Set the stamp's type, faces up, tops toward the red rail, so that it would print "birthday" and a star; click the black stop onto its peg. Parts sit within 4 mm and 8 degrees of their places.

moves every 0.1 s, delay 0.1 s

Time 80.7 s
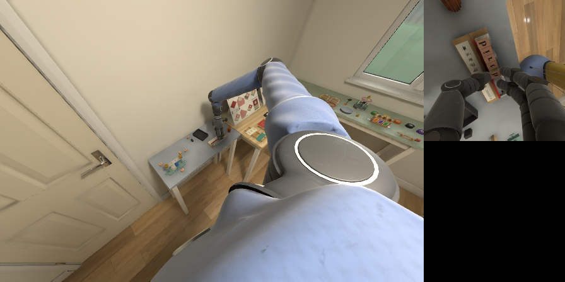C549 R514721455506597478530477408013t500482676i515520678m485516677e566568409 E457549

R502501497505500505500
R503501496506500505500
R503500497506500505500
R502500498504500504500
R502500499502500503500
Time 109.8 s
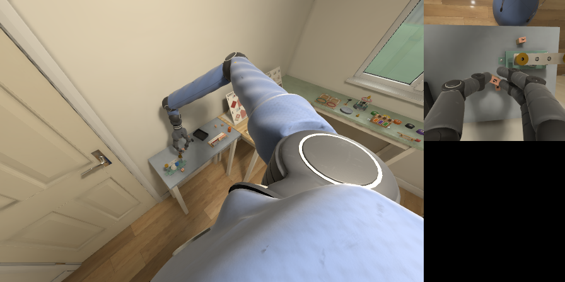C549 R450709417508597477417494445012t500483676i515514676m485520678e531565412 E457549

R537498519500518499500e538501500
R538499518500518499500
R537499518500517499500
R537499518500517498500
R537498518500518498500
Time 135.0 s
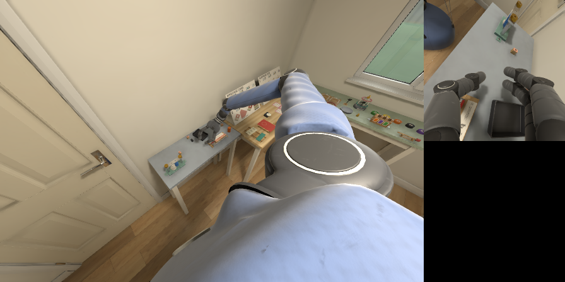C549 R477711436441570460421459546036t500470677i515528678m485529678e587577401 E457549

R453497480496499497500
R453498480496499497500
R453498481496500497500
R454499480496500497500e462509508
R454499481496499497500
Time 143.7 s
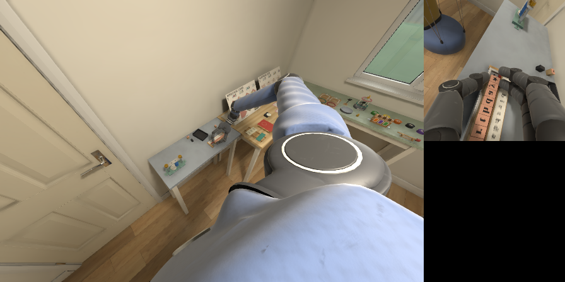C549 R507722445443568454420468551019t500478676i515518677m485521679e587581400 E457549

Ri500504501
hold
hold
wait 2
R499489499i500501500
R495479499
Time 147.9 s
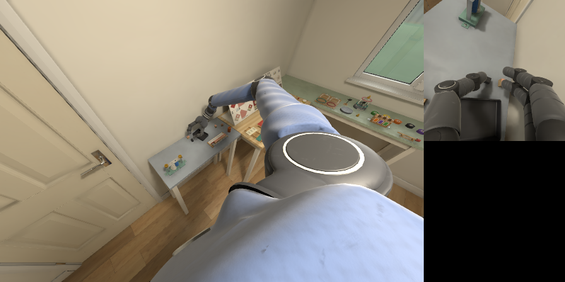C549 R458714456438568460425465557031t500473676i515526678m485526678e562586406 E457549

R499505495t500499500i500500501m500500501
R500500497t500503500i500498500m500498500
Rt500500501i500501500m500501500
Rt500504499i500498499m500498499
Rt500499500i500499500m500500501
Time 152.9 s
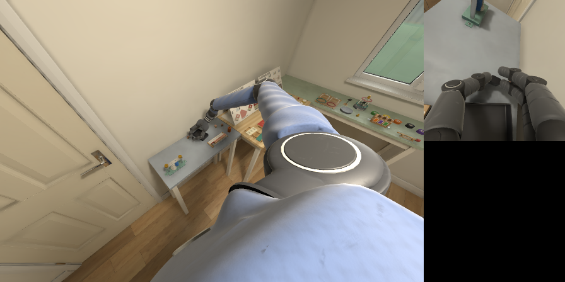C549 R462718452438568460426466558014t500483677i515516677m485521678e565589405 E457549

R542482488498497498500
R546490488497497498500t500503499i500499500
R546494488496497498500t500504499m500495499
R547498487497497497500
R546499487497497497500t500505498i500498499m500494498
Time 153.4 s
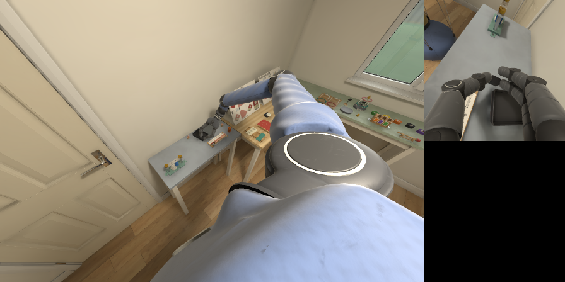C549 R485711447442568455422471556013t500483677i515516677m485521678e580579403 E457549

R541502489497498497500
R533505491498498498500m500493498
R522509493498498499500t500503499m500494498
R511510496t500502500i500501501m500495499
R503506498e488504504
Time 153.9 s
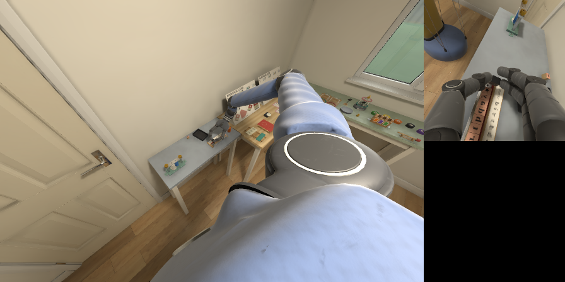C549 R503714443446568451420476555012t500484676i515514677m485521678e587577401 E457549

Re490500504
Rt500503499
hold
R501499498
R502502498502500501500
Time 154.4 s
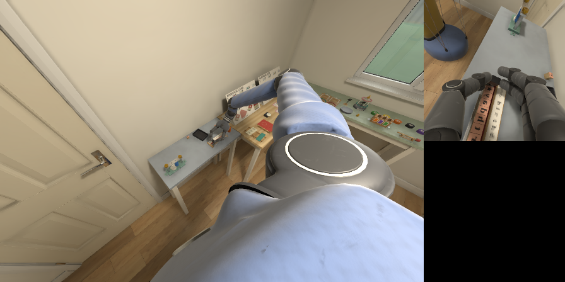C549 R504716442446568451420476554013t500483677i515516678m485521679e586577402 E457549

R502504497503499502500
R502505498
R502505499
R501504499
R501503499
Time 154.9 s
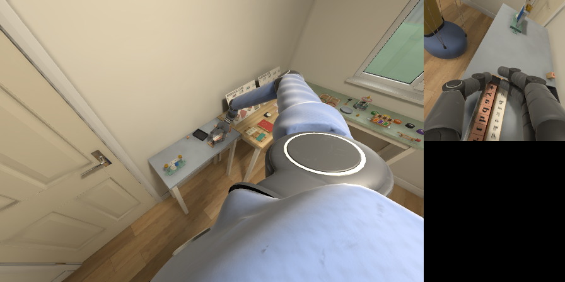C549 R504719442445568452420473553013t500483677i515516678m485521679e586579401 E457549

R500502498
R500502498
R499501499
R498499500501500501500
R499500498503500503500
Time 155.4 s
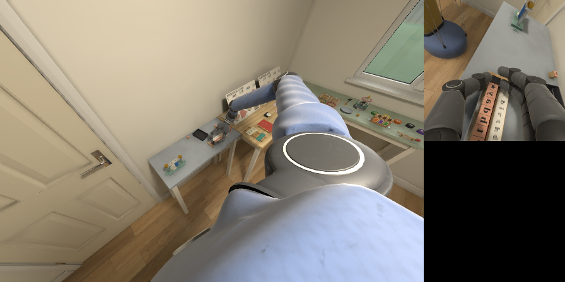C549 R504721442445568452420473553013t500483677i515516678m485521679e585580401 E457549

R501500497505500504500
R501500497505500504500
R501500497504501504500
R501500497
R501499498501500501500
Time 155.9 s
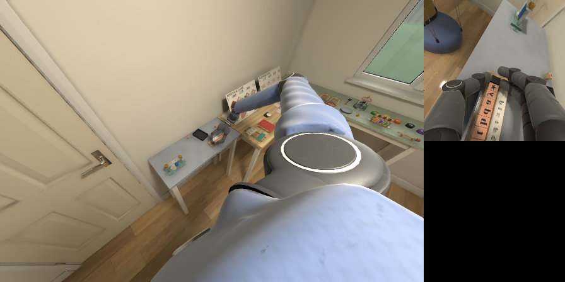C549 R504722442441568457422464551013t500483677i515516678m485521679e591581399 E457549

hold
hold
Rt500502499m500498499
Rt500501500m500499500
Rt500498500i500502500m500502500
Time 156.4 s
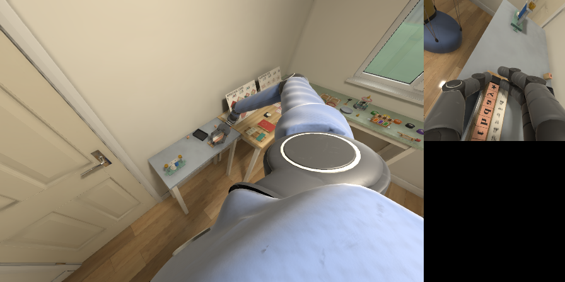C549 R504722442440568457422463551013t500483677i515516678m485522679e591581399 E457549

Rt500497500i500503500m500503500
Rt500495500i500505500m500504500
Rt500492500i500507500m500506500
Rm500502499
Rt500496499m500499499
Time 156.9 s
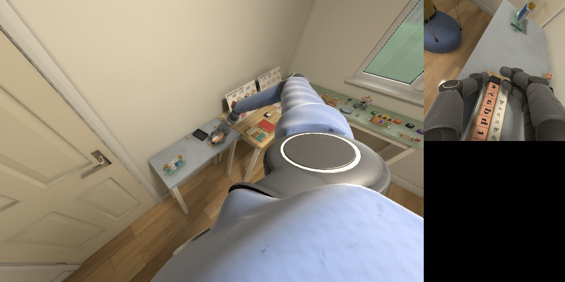C549 R504722442440568457422463551027t500475677i515522678m485527679e591581399 E457549

hold
Rm500498500
R500497498
R500493498
R500489498
R500487498
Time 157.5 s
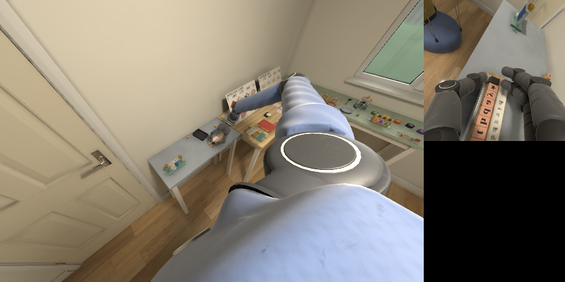C549 R504720442440568457422463551028t500474676i515524678m485524678e593579398 E457549

R498485500503500497500
R492483502508500492500
R486486504511500488500
R482493507512499486500
R483499507510499489500
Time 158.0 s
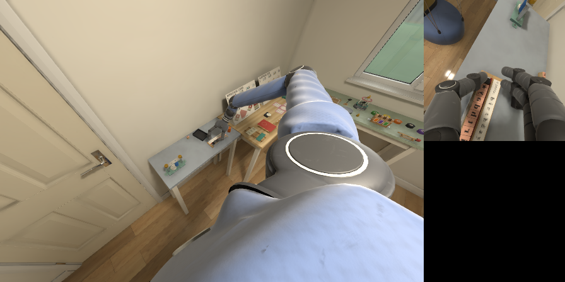C549 R499714444452582468417469546028t500474676i515524678m485524678e594572400 E457549

R491502504
R499504500
R501504498
R500504498
R499505498
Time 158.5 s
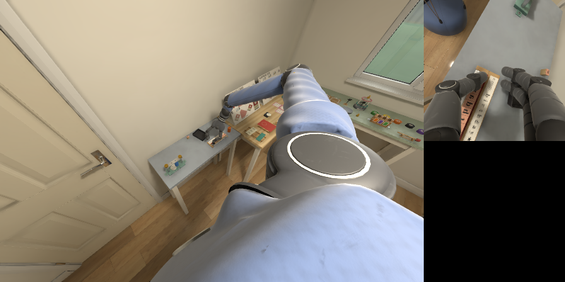C549 R498717446456585471415471544027t500474676i515524678m485524678e591572400 E457549

R500506498t500500501
R500508498
R500508499t500497502
R499509500t500495503
R498509500t500493503
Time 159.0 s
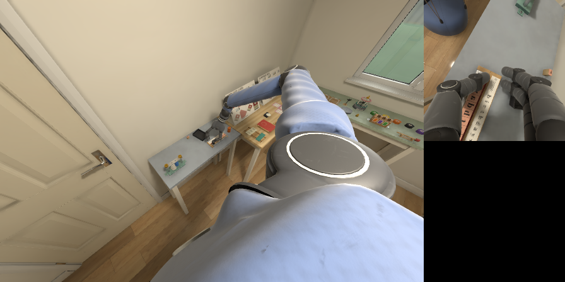C549 R498719447457585471415472544022t500480674i515524678m485524678e589574402 E457549

Rt500491504
Rt500490504
Rt500490505
Rt500489505
R498509499t500488505
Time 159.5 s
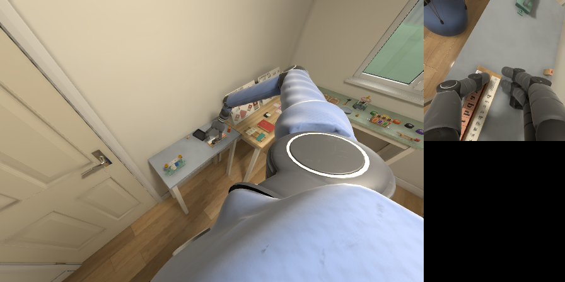C549 R498719447457585470415473545023t500479675i515524678m485524678e589574403 E457549

R499511499t500488505
Rt500487505
R498512499t500486506
Rt500485506
Rt500484506
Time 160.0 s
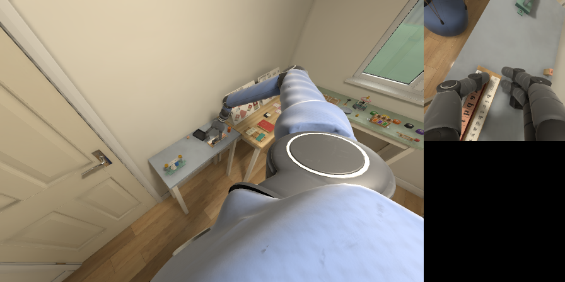C549 R498718448457585470415473545024t500478675i515524678m485524678e588574403 E457549

R499513498t500484506
Rt500483506
Rt500482506
R498511498t500481506
R498507498
R499502498t500481505
R500497497e504496499
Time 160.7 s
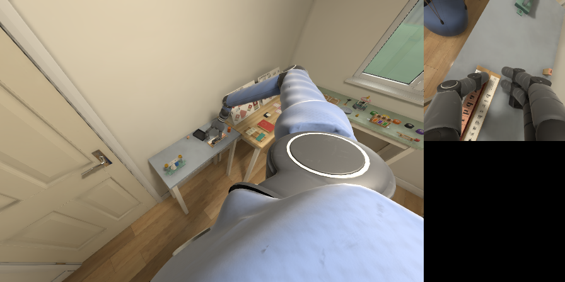C549 R498718447457585470415473545027t500475677i515524678m485524678e589573403 E457549

R502489497t500481503i500503501m500503500e507493498
R506480497500500502500t500484501i500503500
R513471501499500503500t500494498i500507500m500506500
R521467505497500504500t500507497m500505500
R529466510495500506500t500506497i500508500m500508500
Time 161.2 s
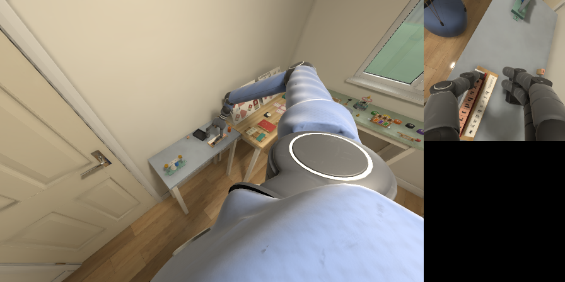C550 R500710446455584470415471545048t500456680i515527678m485527678e595569399 E457549

R535470513493500507500t500505498
R536475514493500507500t500498499i500508500m500508500
R533480513494500507500
R526485509495500505500t500496500i500506500m500506500
R516491505496500503500t500497500
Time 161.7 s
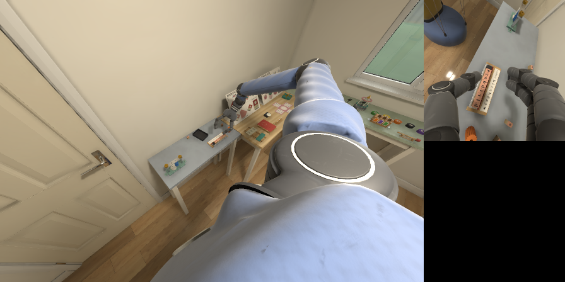C549 R519695454444574462420465549055t500460677i515538678m485538678e603565395 E457549

R508495502m500502500
R503498500499499501500
hold
hold
hold
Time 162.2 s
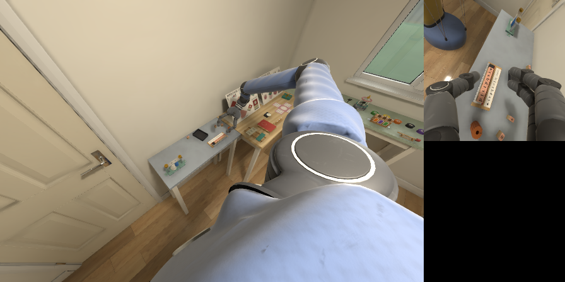C549 R523693455443571459421464549060t500458677i515540678m485540678e602565396 E457549

R500498498
hold
hold
hold
hold
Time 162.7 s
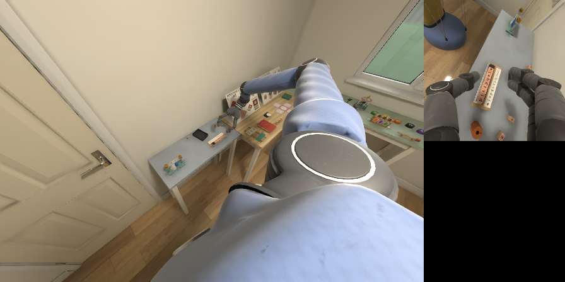C549 R523693455443571459421464549060t500458677i515540678m485540678e602565396 E457549

hold
hold
hold
hold
hold
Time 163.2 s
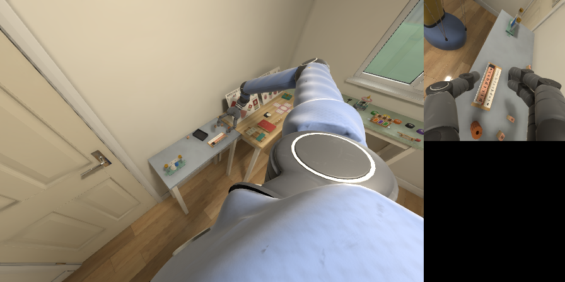C549 R523693455443571459421464549060t500458677i515540678m485540678e602565396 E457549

done
